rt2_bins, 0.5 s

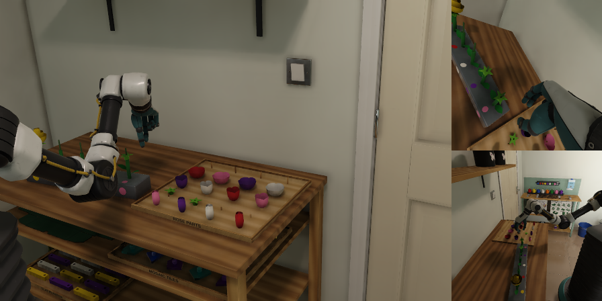R 617 -330 184, 0 0 -100, 99 10 0, 31, tips 15 24 124, 23 70 126, 6 70 125, -10 40 66, -21 39 59. Base. Camera -790 -646 693, 93 4 -37, 2 -100 -5

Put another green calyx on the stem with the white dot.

0 113 81 65 128 129 154 174 128 128 128 128 128 128 128 128 128 128 128 128 128 128 128 128 128 128
